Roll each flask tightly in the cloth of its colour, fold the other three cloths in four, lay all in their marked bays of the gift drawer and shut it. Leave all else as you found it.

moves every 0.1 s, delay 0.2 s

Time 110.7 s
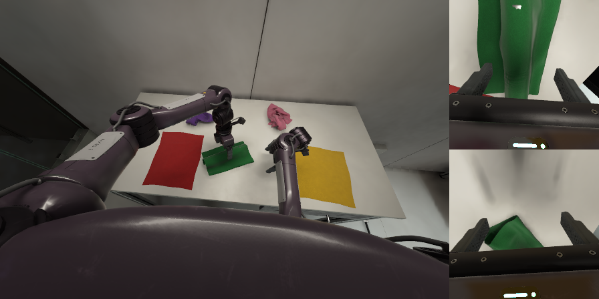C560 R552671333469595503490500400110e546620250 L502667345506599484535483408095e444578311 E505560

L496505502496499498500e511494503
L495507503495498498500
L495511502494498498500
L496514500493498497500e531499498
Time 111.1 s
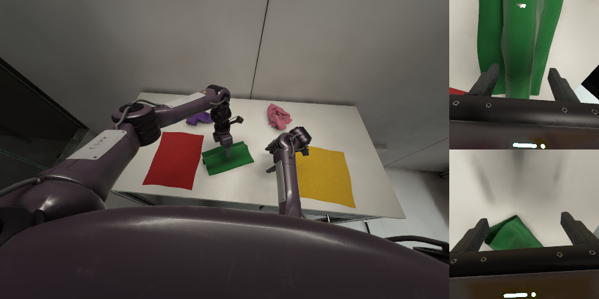C560 R552671333469595503490500400110e546620250 L500669346509597478537476410075e447576311 E505560

L497515498493498497500e539499495
L499513497495498498500e543502491
L500512495497499499500e541505487
L501511496499500499500e528506488
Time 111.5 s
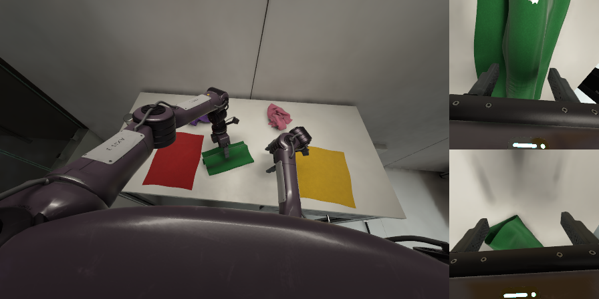C560 R552671333469595503490500400110e546620249 L500676346514594468538465414075e461577309 E505560

L501510494500500499500e512506493
L499510492e501505497
L499508493499500500500e499502499
L499505494e498501500
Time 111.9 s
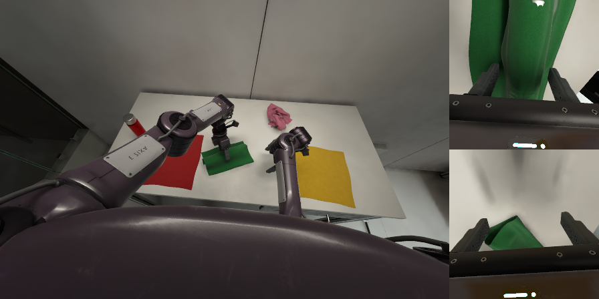C560 R552671333468595503490500400110e546620250 L500682346515593467537464415075e468579306 E505560

L500502494e497500501
L499500496500499499500
hold
hold
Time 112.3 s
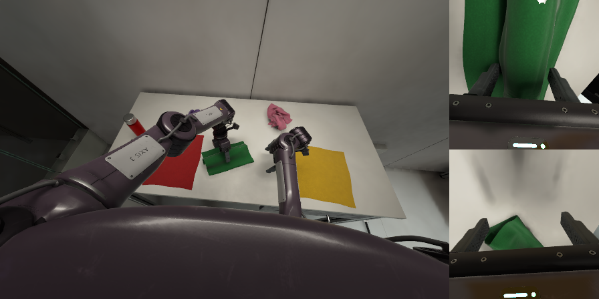C560 R552671333469595503490500400110e546620250 L501684345515593466538463415075e467579306 E505560

hold
hold
L499498496500500500495
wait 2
L498498497500500500495
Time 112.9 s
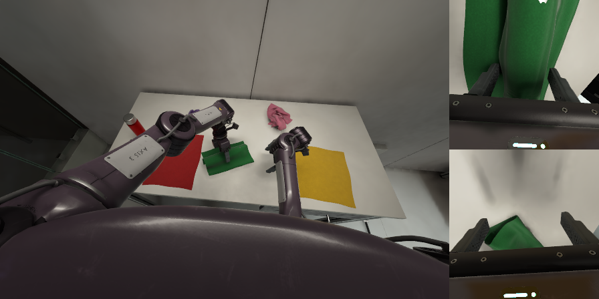C560 R552671333469595503490500400110e546620250 L501684345515593466538462415070e467579306 E505560

hold
L499498497501500500495
hold
L498498496500500500495
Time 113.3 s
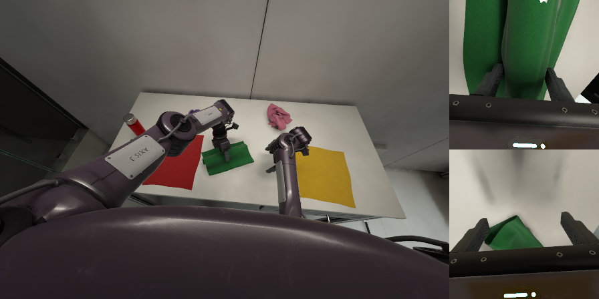C560 R552671333469595503490500400110e546620250 L501684345515593466538463415060e467579306 E505560

hold
L499498497500500500495
hold
L499498496500500500495
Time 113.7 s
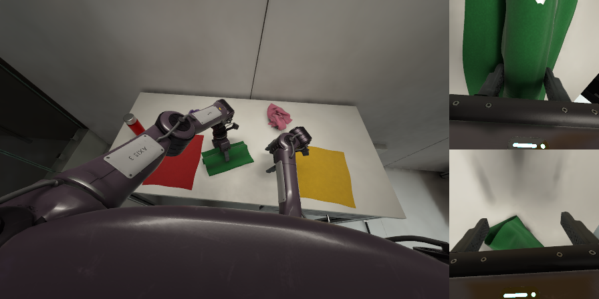C560 R552671333469595503490500400110e546620250 L501684345515593466537463415057e467579306 E505560

hold
L498498497
hold
hold
hold
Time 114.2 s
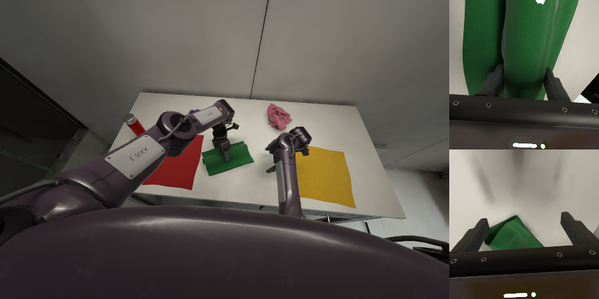C560 R552671333469595503490500400110e546620250 L501684345515593466538462415057e467579306 E505560

hold
L498497496501500500500e494497503
L498496495502500501500e485494508
L496493494504500503500e474493511
L497486497507500503500e465491511
L499479499510500503500e463489511
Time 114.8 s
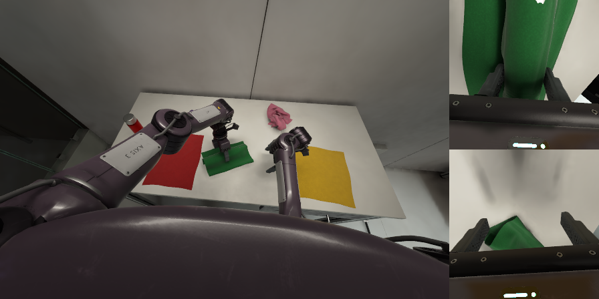C560 R552671333468595503491500400110e546620250 L500683344514594468538465414057e459577309 E505560

L499477498511501504500
L500478498512503505504
L501479498513505504500
L501481498512506504500
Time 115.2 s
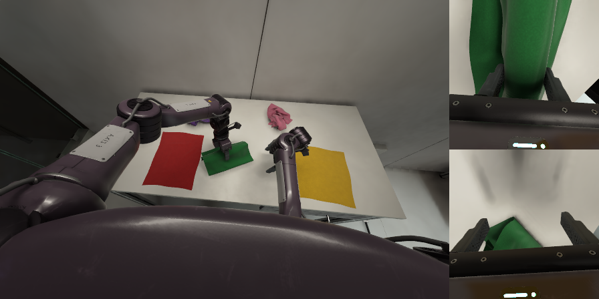C560 R552671333469595503490500400110e546620250 L500675344508598483539482410057e444571313 E505560

L500482498512506504500
L500483498512507504500
L501484499512507504500
L501488498512507504500
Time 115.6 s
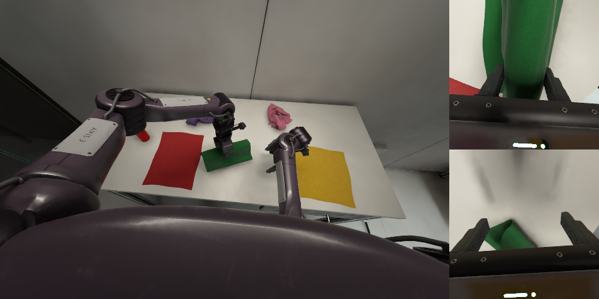C560 R552671333469595503490500400110e546620250 L500667344501600503531502405057e438566315 E505560

L501492498512507504500
L502496496511508503500
L503498494511509502500
L503499492511510501500
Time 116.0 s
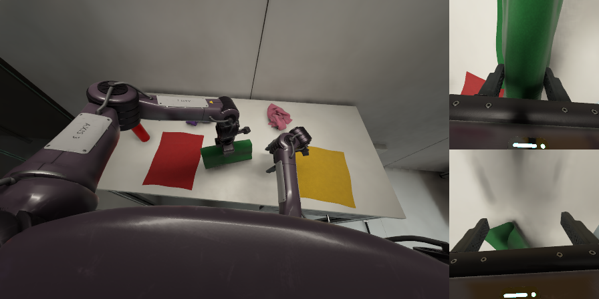C560 R552671333469595503490500400110e546620250 L501663344496598521520521404057e438563315 E505560

L504499490511510501500
L503500488510510501500
L503501486510510501500
L502506485508507500500
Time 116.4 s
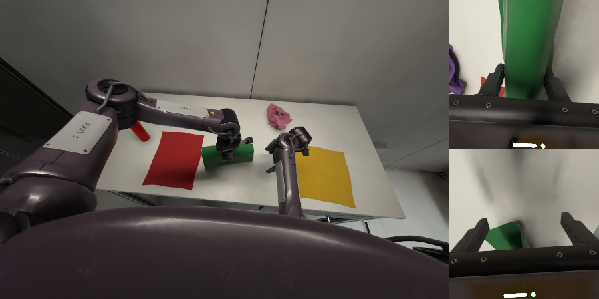C560 R552671333469595503490500400110e546620250 L503663340499593538505538407057e437563315 E505560

L501511483504504500500
L500514483503503500500
L500515484503503500500
L500516483502503500500
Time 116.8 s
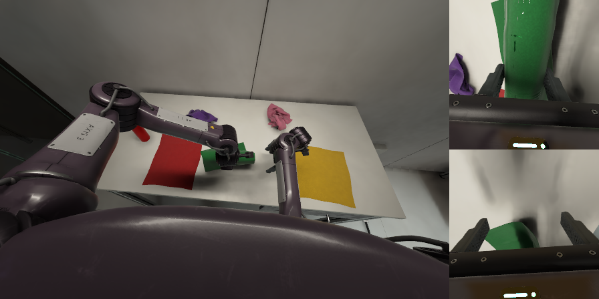C560 R552671333469595503490500400110e546620250 L504667334503588547496547412057e438566315 E505560

L500515483502502500500
L500514483502501500500
L499514482
L499514482
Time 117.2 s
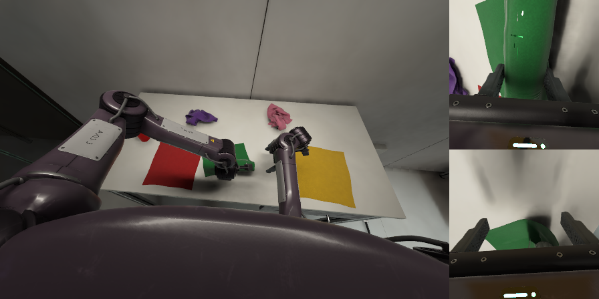C560 R552671333469595503490500400110e546620250 L504674327504587550492550414057e440572313 E505560

L499513483
L499511485
L499508488
L499505492
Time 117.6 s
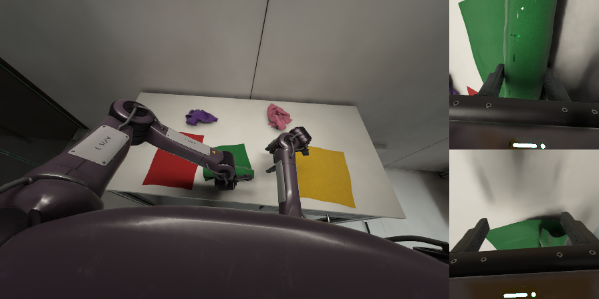C560 R552671333469595503490500400110e546620250 L503681320504587550492550414057e441577311 E505560

L499503494
hold
hold
hold
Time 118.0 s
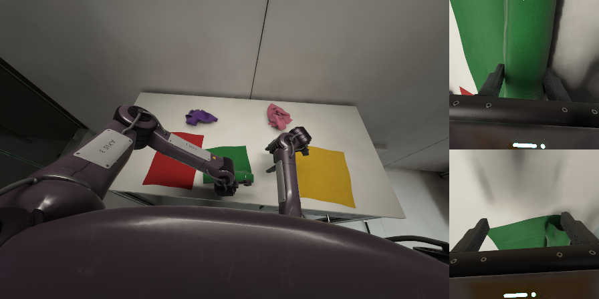C560 R552671333469595503490500400110e546620250 L503683317504587550492550414057e442578311 E505560

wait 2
L500499498
L500498498500499500500
L500498496500498500500
L500499495501497500500
L500499494501495499500
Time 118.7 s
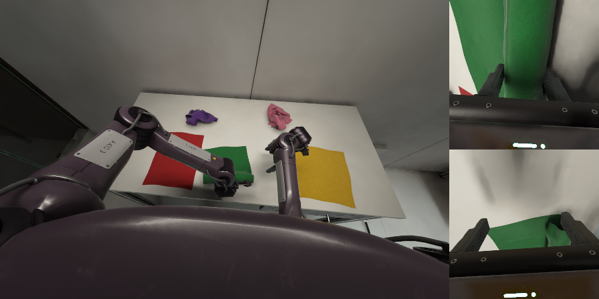C560 R552671333469595503490500400110e546620250 L503683317504587550493550414057e442579310 E505560

L500498493500494500500
L500499492500495500500
L500500492500495500500e505507496
L500500493500496500500
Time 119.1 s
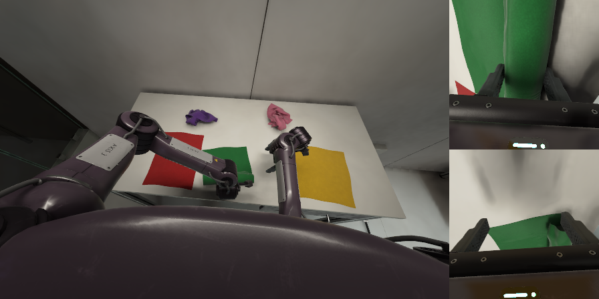C560 R552671333469595503490500400110e546620250 L503683314500587550500550413057e442584308 E505560

L500500495500497500500
L500500496500498500500
L500499497501499500500
hold
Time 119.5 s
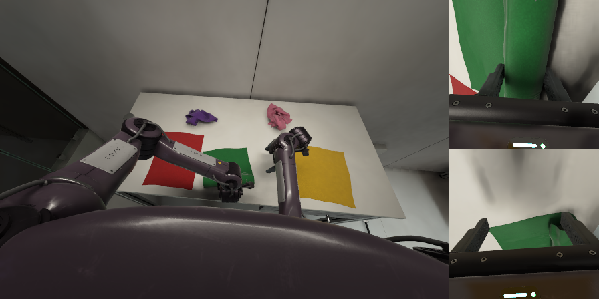C560 R552671333469595503490500400110e546620250 L503684312498587550505550413057e443586307 E505560

L499499499500499500500
hold
L499499499500500500500
hold
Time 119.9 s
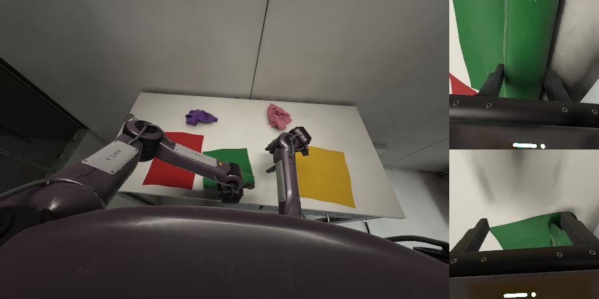C560 R552671333469595503490500400110e546620250 L503683312497586550506550414057e444587306 E505560

hold
hold
L500499498
L500500498
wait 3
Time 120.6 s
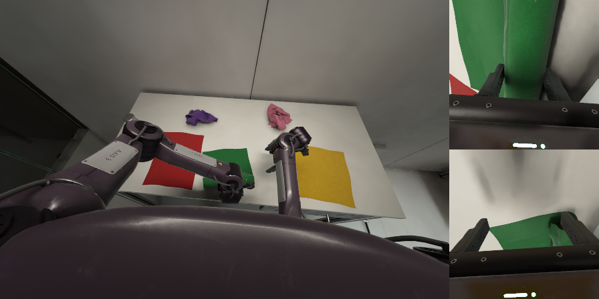C560 R552671333469595503490500400110e546620250 L503684312497586550506550414057e444587306 E505560

L500499499500500500510
hold
hold
L499499499
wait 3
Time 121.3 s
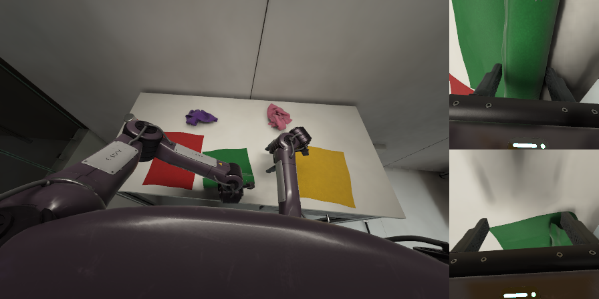C560 R552671333469595503490500400110e546620250 L503684312497586550505550414067e444587306 E505560

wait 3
L499500499
hold
hold
L499496498
L500492495
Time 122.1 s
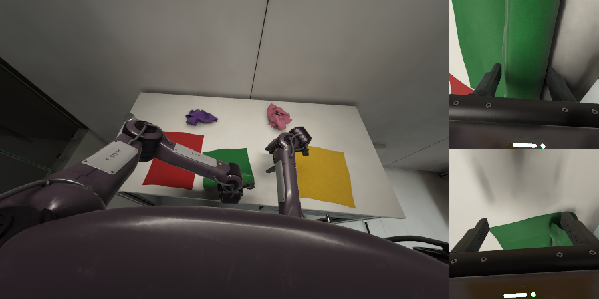C560 R552671333469595503490500400110e546620250 L503684312497587550506550414067e443587307 E505560

L500486491499500500500
L501480488497500500500
L501478486493500499500e495498501
L501479487490499499500e497489507
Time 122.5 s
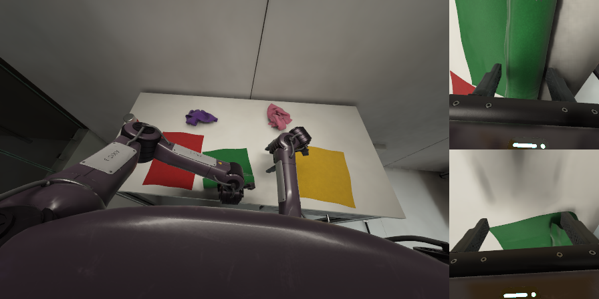C560 R552671333469595503490500400110e546620250 L503678309497588548506548412067e442588306 E505560

L500483491491499500500e500486508
L500489494494500500500e500489506
L500495497e500494504
L499498498
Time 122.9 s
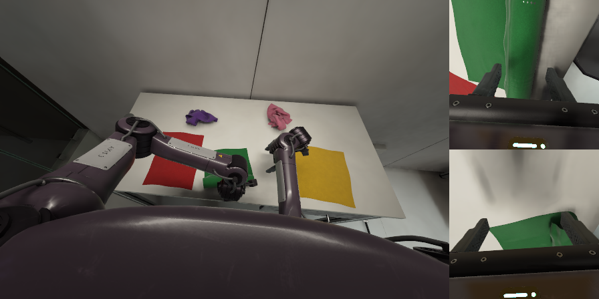C560 R552671333469595503490500400110e546620250 L504671305498593536506537407067e441584308 E505560

hold
hold
L499499501499500500465e498495502
L497499505498500500500e496489505
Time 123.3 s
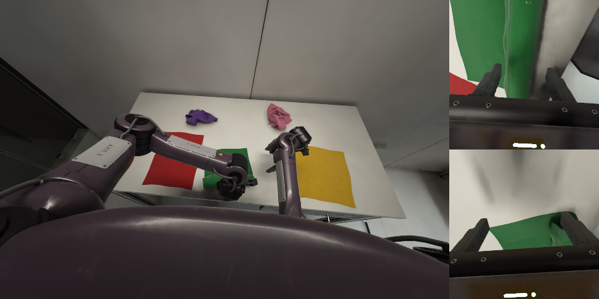C560 R552671333469595503490500400110e546620250 L504670304498593536506536407067e441583309 E505560

L494498511497500500500e492484507
L492497515495500499500e486484506
L489497520493499499500
L487497525492499499500
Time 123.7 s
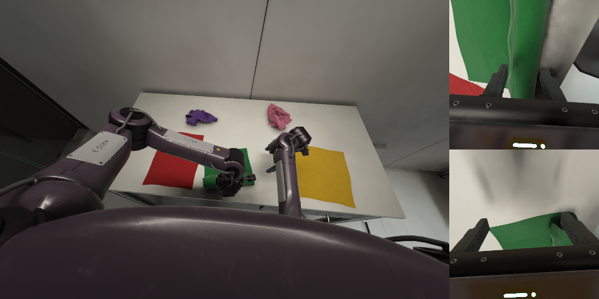C560 R552671333468595503490500400110e546620250 L501670309498595531507531405034e438577311 E505560

L486498527492500499500
L485499527491500500500
L485499528491500499500
L485500527491500499500
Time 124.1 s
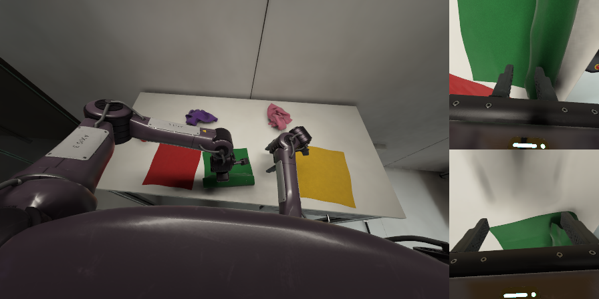C560 R552671333469595503490500400110e546620250 L496669321498598519507519402032e429572311 E505560

L485502527493499500500
L485505527495499500500
L486510527496500499500
L487514525497500499500
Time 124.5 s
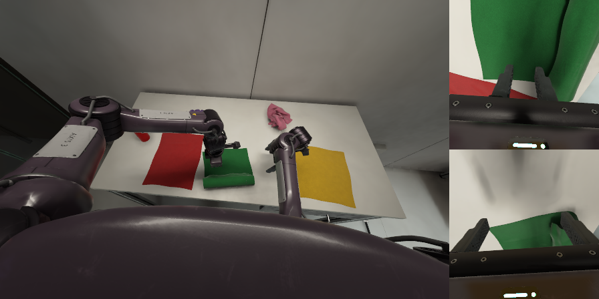C560 R552671333469595503490500400110e546620250 L489670334499600507508507401032e425570311 E505560

L487517522497500500500
L488518520497500500500
L490516517498500500500
L492513512499500500500
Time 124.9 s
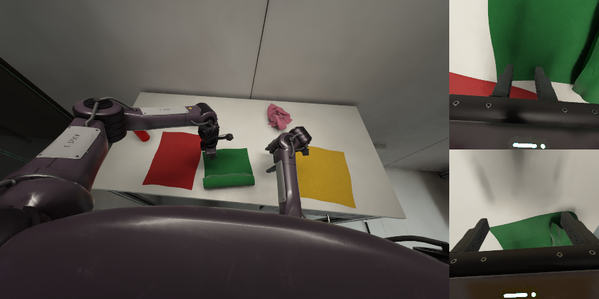C560 R552671333469595503490500400110e546620250 L483678345500600502508502400032e427573311 E505560

L495509508
L497505505500500500500
hold
hold
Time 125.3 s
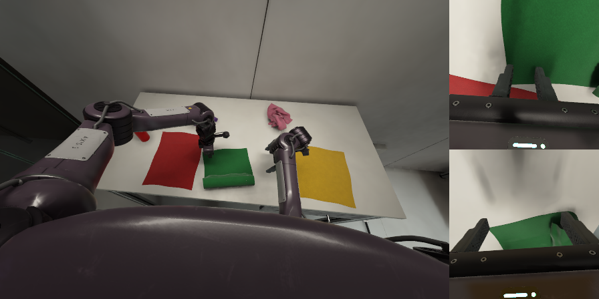C560 R552671333469595503490500400110e546620250 L481683349500600500508500400032e430575311 E505560

hold
L499499499
hold
hold
R499499501500499500500
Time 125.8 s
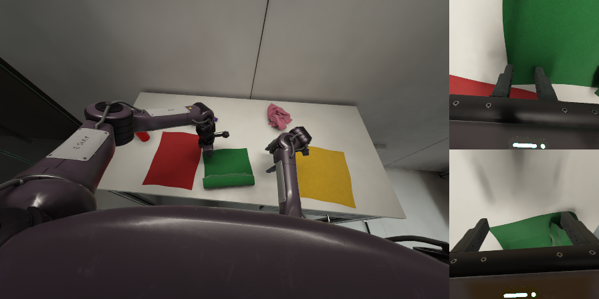C560 R552671333469595503490500400110e546620250 L481683349500600500508500400032e430575311 E505560

R498499504499498499500e499497507
R497499507498498497500e500497508
R496500509498499496500e500497509
R494500511499498496500e500498510
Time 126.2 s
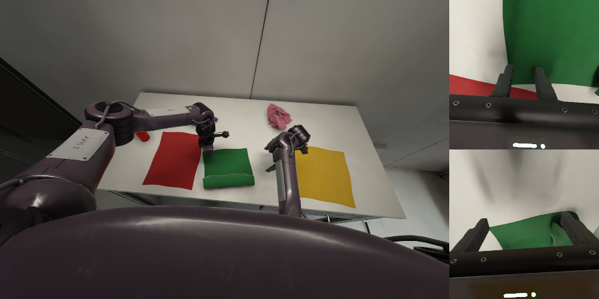C560 R551671335471596501493498400110e546620251 L481683349500600500508500400032e430575311 E505560

R492499513499497495500e501497511
R490499515499497494500e502497512
R489499516499498494500e501496513
R487499516500498494500e501496513
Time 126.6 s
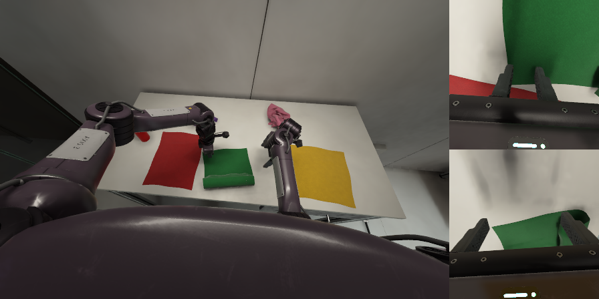C560 R548671341478598497496496400110e547619255 L481683349500600500508500400032e430575311 E505560

R484499516501497494500e502495513
R482500515501497494500e502495514
R481499513502497494500e502494514
R481499511502498495500e502494514
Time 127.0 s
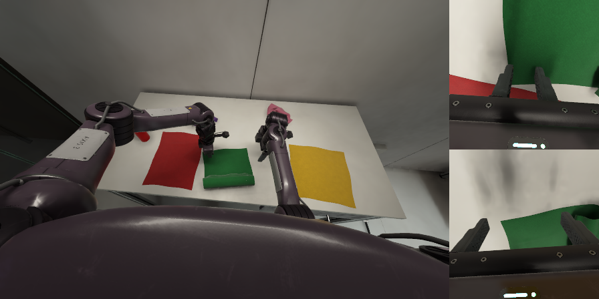C560 R541671349489599496500496400110e548617260 L481683349500600500508500400032e430575311 E505560

R480500508502498496500e502494514
R480501505502497497500e502494514
R482501502502498498500e502493513
R484500499502498498500e502493512
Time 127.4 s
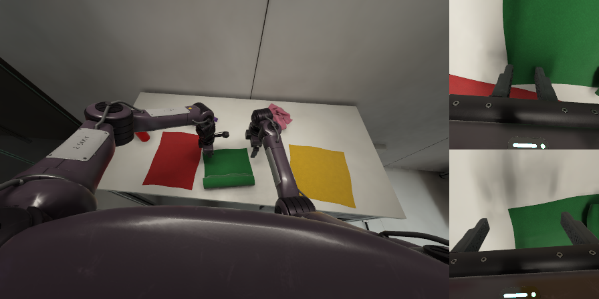C560 R532672353496600498504498400110e549615264 L481683349500600500508500400032e430575311 E505560

R485501497501498499500e502494512
R488501496500499499500e501494511
R491501495500499499500e501495510
R493500495e502495509
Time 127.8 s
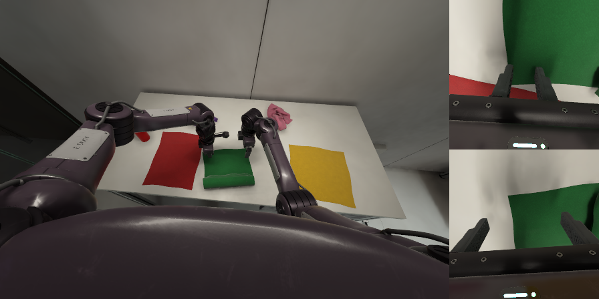C560 R525672353500600500507500400110e550613268 L481683349500600500508500400032e430575311 E505560

R495500495500499500500e501496508
R497500496e501496507
R499500497
hold
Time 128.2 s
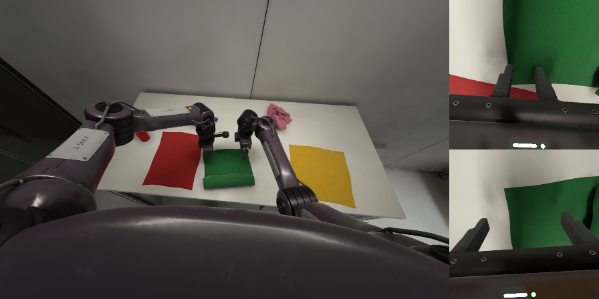C560 R523673351500600500508500400110e551612270 L481683349500600500508500400032e430575311 E505560

hold
R500499499
hold
hold
R501497498
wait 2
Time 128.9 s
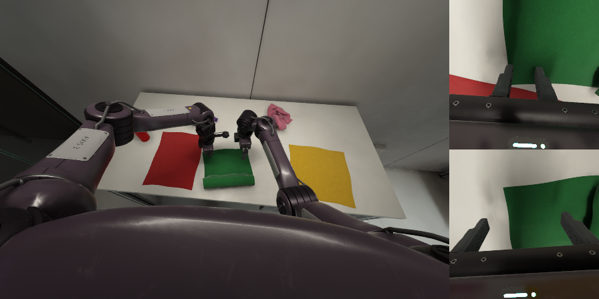C560 R523673351500600500508500400110e550612270 L481683349500600500508500400032e430575310 E505560

hold
R500500500500500500496
R499502501 L500500499
R497506502 L501501500
R496510502500500500496 L501501500
